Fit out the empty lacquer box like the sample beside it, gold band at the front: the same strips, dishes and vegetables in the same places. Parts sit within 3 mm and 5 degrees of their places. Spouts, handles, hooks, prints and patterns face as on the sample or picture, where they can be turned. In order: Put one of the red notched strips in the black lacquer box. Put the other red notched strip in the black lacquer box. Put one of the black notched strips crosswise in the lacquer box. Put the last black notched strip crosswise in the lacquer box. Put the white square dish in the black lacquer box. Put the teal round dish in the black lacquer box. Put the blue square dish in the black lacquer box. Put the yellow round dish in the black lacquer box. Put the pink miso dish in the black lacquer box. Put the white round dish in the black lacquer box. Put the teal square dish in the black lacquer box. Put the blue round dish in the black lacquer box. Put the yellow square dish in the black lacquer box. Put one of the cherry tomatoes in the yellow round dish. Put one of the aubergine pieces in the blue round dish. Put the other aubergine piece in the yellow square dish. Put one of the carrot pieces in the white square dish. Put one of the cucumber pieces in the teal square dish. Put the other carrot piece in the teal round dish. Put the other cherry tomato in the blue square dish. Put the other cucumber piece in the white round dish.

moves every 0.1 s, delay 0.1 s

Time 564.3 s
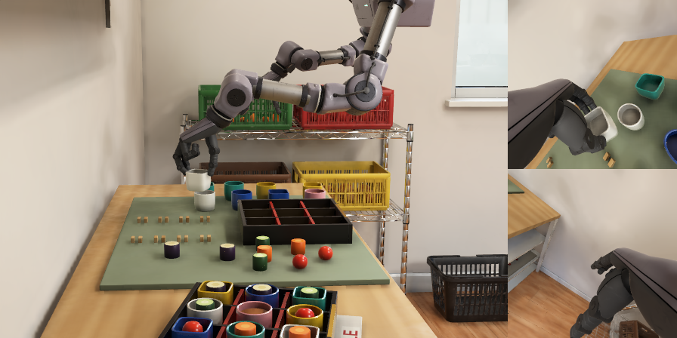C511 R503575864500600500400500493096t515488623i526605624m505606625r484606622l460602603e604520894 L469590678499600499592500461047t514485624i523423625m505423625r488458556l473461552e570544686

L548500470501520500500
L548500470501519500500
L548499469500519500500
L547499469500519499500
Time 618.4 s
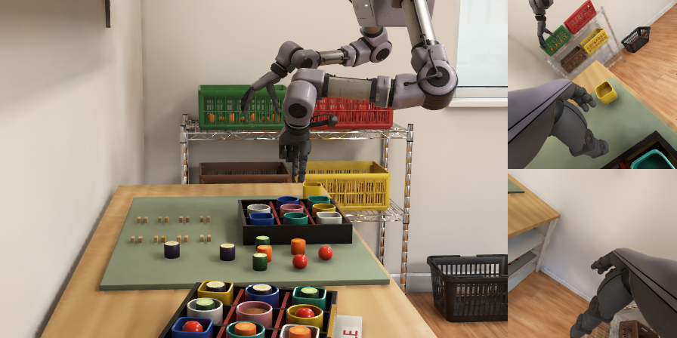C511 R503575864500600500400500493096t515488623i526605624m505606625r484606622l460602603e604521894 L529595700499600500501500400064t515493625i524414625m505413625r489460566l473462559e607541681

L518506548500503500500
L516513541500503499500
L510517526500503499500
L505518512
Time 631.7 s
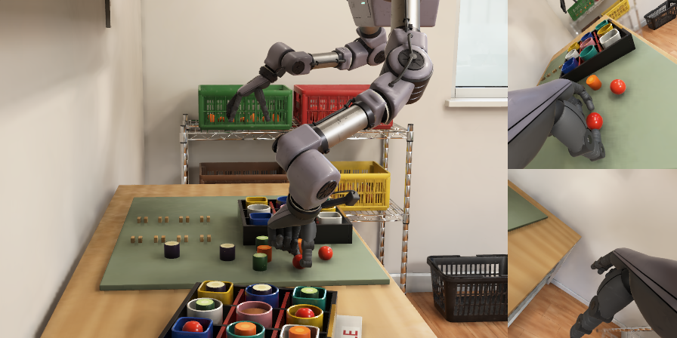C511 R493575813500600500400500492096t515488623i526605624m505606625r484606622l460602603e594521843 L520617584500600500533500406019t516478608i523431610m505456575r489460566l473462560e573527608

Lt500498500i500505500
Lt500498500i500505500
Lt500498500i500505500
Lt500497500i500505500
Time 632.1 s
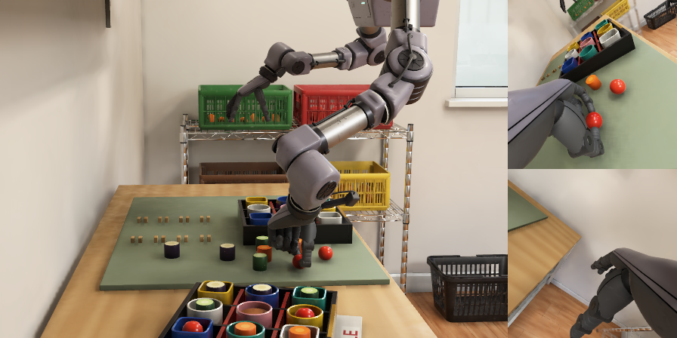C511 R493575813500600500400500492096t515488623i526605624m505606625r484606622l460602603e594521843 L520617584500600500533500406014t516475609i522436610m505456575r489460566l473462560e573527608

Lt500499499i500502498m500500499
Lt500497498i500503497m500500497r500500497l500500497
hold
L500499500t501496499i500505499m500500497r500500497
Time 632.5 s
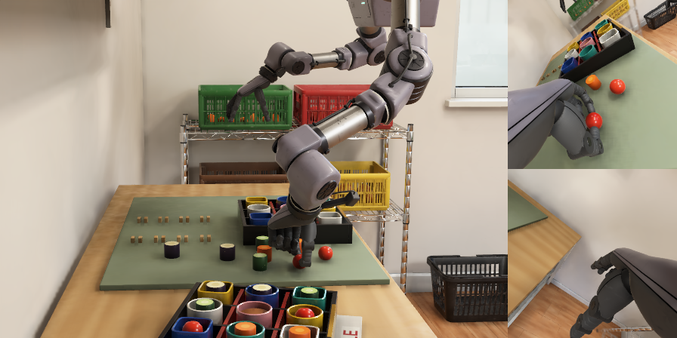C511 R493575813500600500400500492096t515488623i526605624m505606625r484606622l460602603e594521843 L520617584500600500533500406012t515474608i522437609m505456572r489460564l473462557e573527608

L500489499500499501500m500500497r500500497l500500498
L500476499m500500497l500500498
L500460498500499500500t500497499m500500497r500500497l500500498
L500452503500498500500
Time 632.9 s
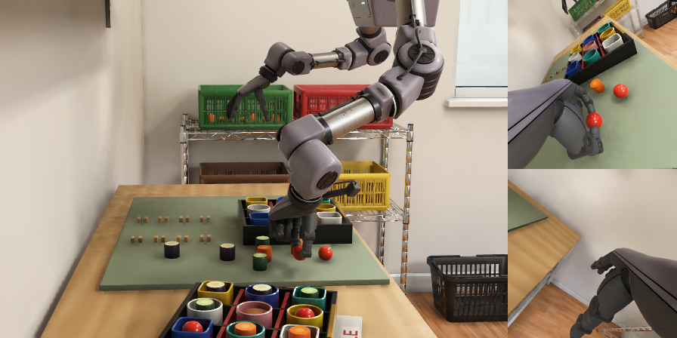C511 R493575813500600500400500492096t515488623i526605624m505606625r484606622l460602603e594520843 L520608583500600500534500406012t516474608i522438610m505456568r489460560l473462555e581522602

L505461519500497500500m500500497r500499498l500499498
L510479539501496500500
L514492554501495500500
L514497557501494500500m500499498r500499499l500499499
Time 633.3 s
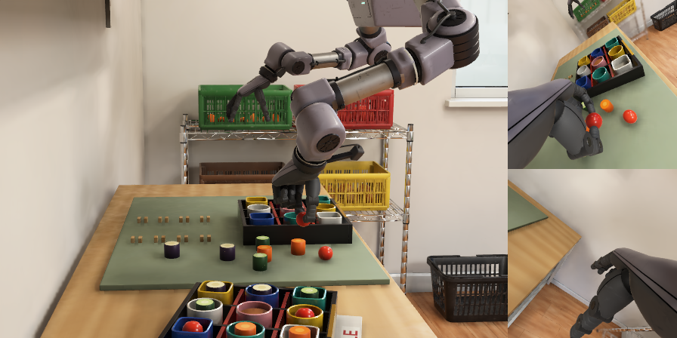C511 R493575813500600500400500492096t515488623i526605624m505606625r484606622l460602603e594520843 L523597597500600499539499408012t515474609i522438610m505456566r488459558l473461553e595505593

L515500557501494501500
L515501557501495501500
L515501558501495500500
L515500559501495500500
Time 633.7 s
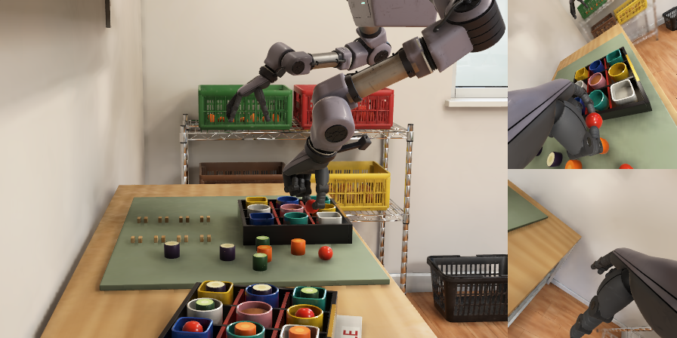C511 R493575813500600500400500492096t515488623i526605624m505606625r484606622l460602603e594521843 L529597621501600499546499411012t515474609i522438610m505455564r488458558l472460553e604502594

L514500557501495501500
L514500555501495501500
L514503554500494500500
L513507549500494500500
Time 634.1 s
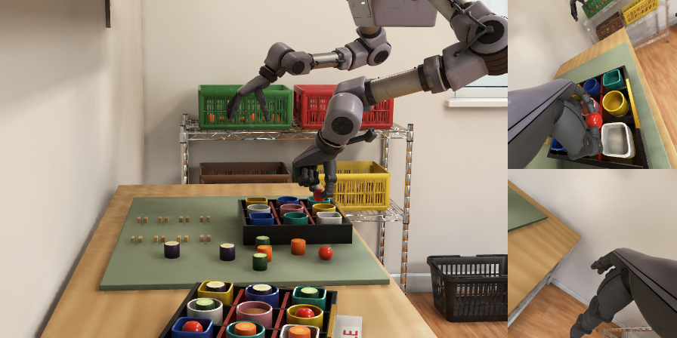C511 R493575813500600500400500492096t515488623i526605624m505606625r484606622l460602603e594521843 L535597644500600500553500415012t515474609i522438610m505455564r488458558l472460553e620517611

L508513535500496500500
L504517517500498500500
L501512504
hold
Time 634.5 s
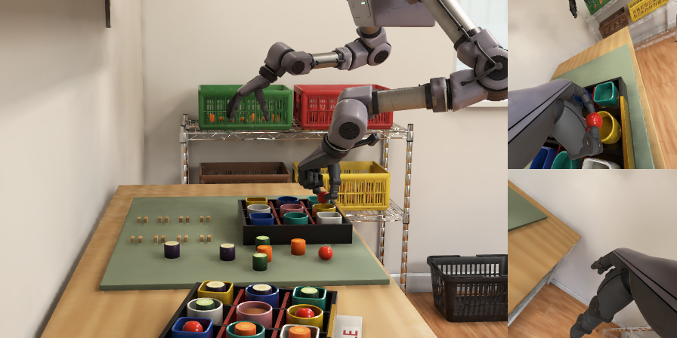C511 R493575813500600500400500492096t515488623i526605624m505606625r484606622l460602603e594521843 L538603654500600500557500418012t515474609i522438610m505455564r488458558l472460553e626529630

L500501500
hold
L500500500
hold
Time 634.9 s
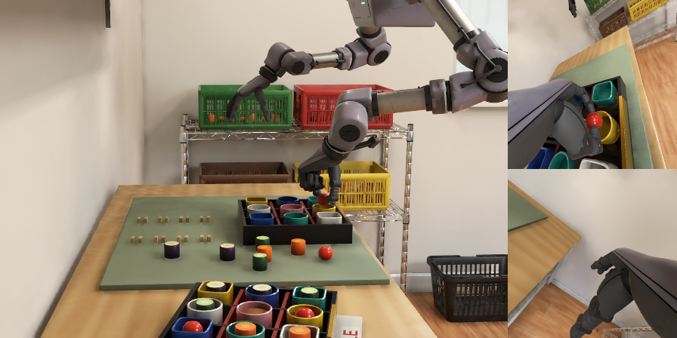C511 R493575813500600500400500492096t515488623i526605624m505606625r484606622l460602603e594521843 L538603654500600500557500418012t515474609i522438610m505455564r488458558l472460553e626529630

L500503500
L500507500
L500508500
L500506500
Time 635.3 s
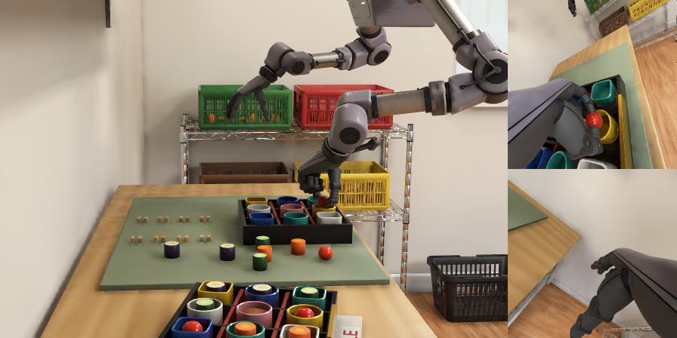C511 R493575813500600500400500492096t515488623i526605624m505606625r484606622l460602603e594521843 L537605654500600500557500418012t515474609i522438610m505455564r488458558l472460553e625530632

hold
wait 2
Li500503498
Lt500499500i500501500
Lt500501500i500499500
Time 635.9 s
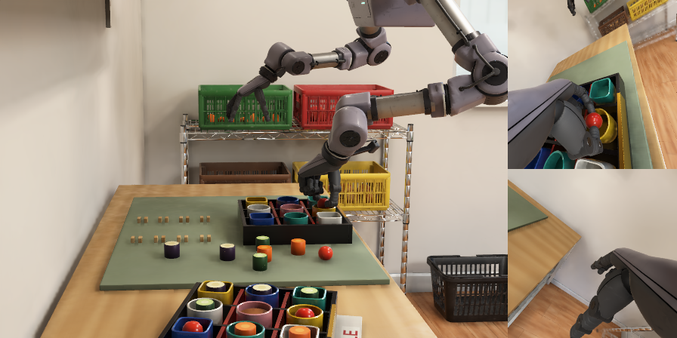C511 R493575813500600500400500492096t515488623i526605624m505606625r484606622l460602603e594521843 L538606654500600500557500418012t515474608i522438610m505455564r488458558l472460553e625531633

hold
Lt500501500i500499500
Lt500502500i500498500m500500501
Lt500504500i500494500m500501505r500501504l500501503
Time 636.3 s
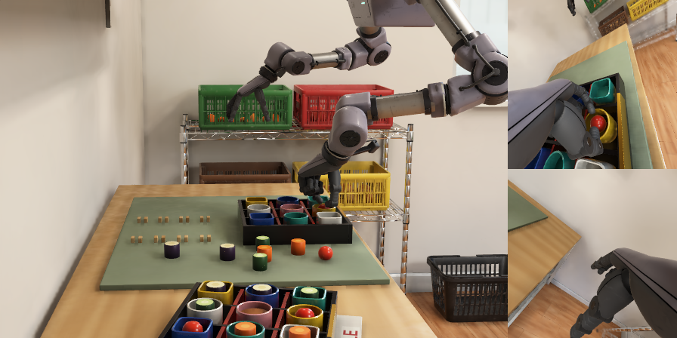C511 R493575813500600500400500492096t515488623i526605624m505606625r484606622l460602603e594521843 L538606654500600500557500418014t515475609i522437610m505455564r488458558l472460553e625531633

Lt500507501i501491500m500501507r500501505l500501504
Lt500509501i501489499m500501507r500501506l500501505
Lt501506500m500500505r500501504l500501504
Lt500502499m500500503r500501503
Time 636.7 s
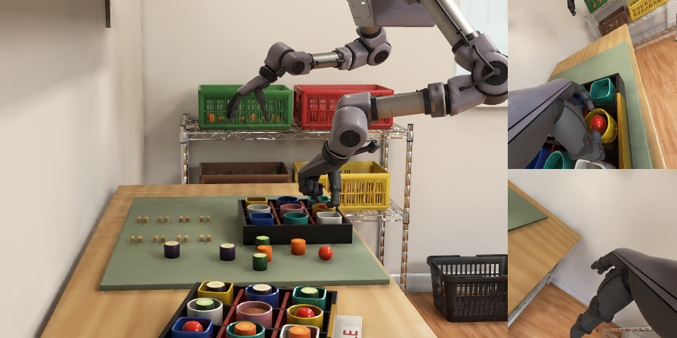C511 R493575813500600500400500492096t515488623i526605624m505606625r484606622l460602603e594521843 L538606654500600500557500418027t515484609i523426610m505456572r489459563l473462557e625531633

Li500499500
L499498499r500500501
L495491496500499500500
L488484492500498500500
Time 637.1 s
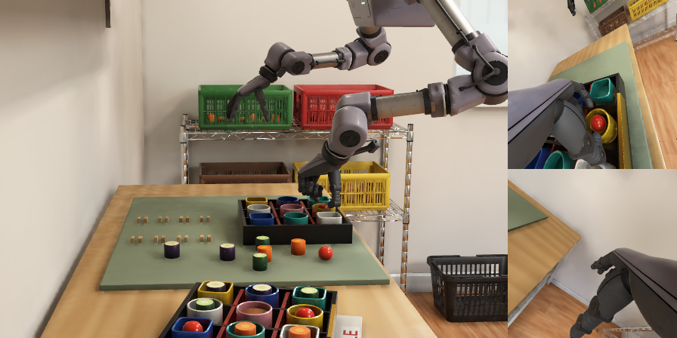C511 R493575813500600500400500492096t515488623i526605624m505606625r484606622l460602603e594521843 L537605653500600500557500418029t515484608i524424609m505456574r489460566l473462559e625530631

L474486483500495500500
L460493475500493500500
L451497469500492500500l500500501
L450499468500491500500
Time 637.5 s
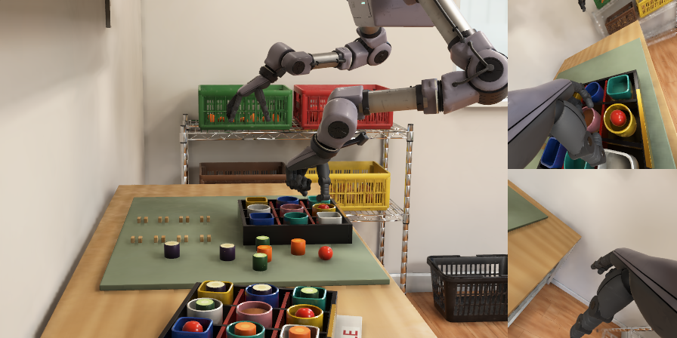C511 R493575813500600500400500492096t515488623i526605624m505606625r484606622l460602603e594521843 L525601645500600500563500422029t515484608i524424609m505456574r489460566l473462559e614531622

L452500469499491500500
L452500469499491500500
L450500468500491501500
L451500468500492501500
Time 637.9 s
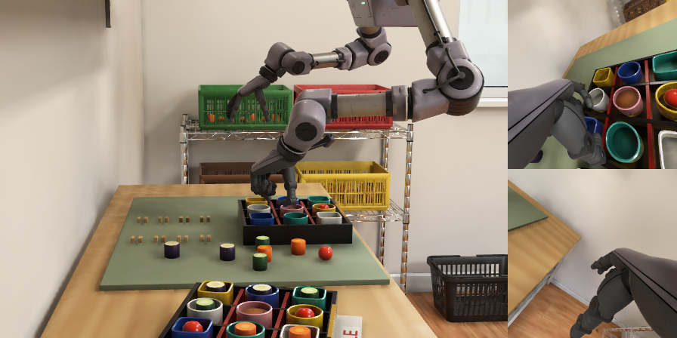C511 R493575813500600500400500492096t515488623i526605624m505606625r484606622l460602603e594521843 L505600632501600500572500431029t515484608i524424609m505456574r489460566l473462560e597536620

L451500469499492500500
L451499470499491500500
L451500470499491500500
L452500469499492500500
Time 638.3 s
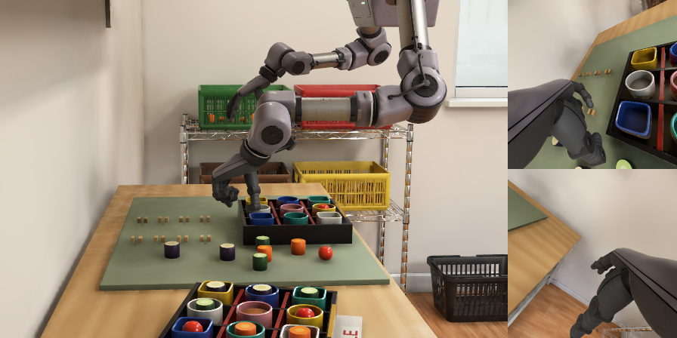C511 R493575813500600500400500492096t515488623i526605624m505606625r484606622l460602603e594521843 L484600619500600501580500440029t515484608i524424609m505456574r489460566l473462560e576539622

L450500468499492501500
L451501469499491501500
L456510471499491500500
L463519476499492500500
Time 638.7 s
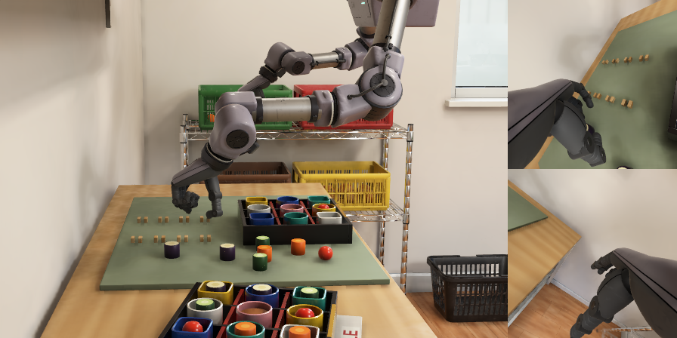C511 R493575813500600500400500492096t515488623i526605624m505606625r484606622l460602603e594521843 L464601606500600501587500450029t515484608i524424609m505456574r489460566l473462560e552536625

L477523486499494500500
L490522494
L498516498499498500500
L500506499499499501500
